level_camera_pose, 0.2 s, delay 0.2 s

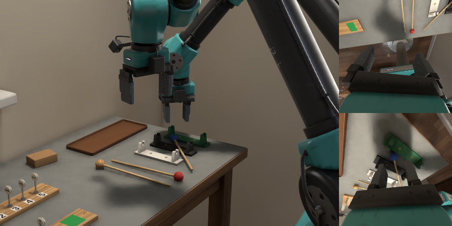R 26 541 1541, 0 100 0, 98 0 22, 45. L -47 377 1229, 0 100 0, 79 0 61, 94. Camera 622, 0 33 95, 100 -1 0
R507635635500600500598500522045 L488594557500600500579500561094

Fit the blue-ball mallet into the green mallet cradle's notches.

R506637635500600499598500521045
